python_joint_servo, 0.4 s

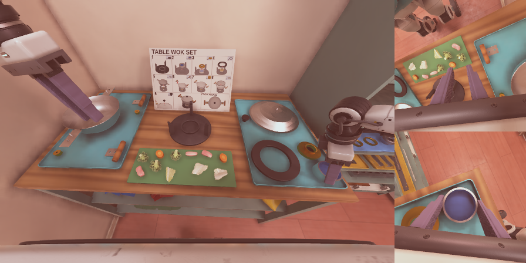R joints 105 72 -124 107 -101 93 -23, 345 -483 33, -23 -35 -91, -84 54 0, 76. L joints 108 64 -82 106 -65 104 31, 395 272 263, -4 -20 -98, 31 93 -20, 30. Torso joints 380. Base. Head 0 50. Camera 147 0 494, 64 0 -77, 0 -100 0
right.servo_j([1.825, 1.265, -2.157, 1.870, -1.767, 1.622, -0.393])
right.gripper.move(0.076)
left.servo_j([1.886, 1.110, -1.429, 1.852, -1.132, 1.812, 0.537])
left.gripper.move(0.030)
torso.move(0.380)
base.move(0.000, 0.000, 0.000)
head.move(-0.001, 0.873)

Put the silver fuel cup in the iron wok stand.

right.servo_j([1.923, 1.299, -2.080, 1.931, -1.718, 1.751, -0.485])
right.gripper.move(0.065)
left.servo_j([1.886, 1.111, -1.429, 1.852, -1.132, 1.811, 0.536])
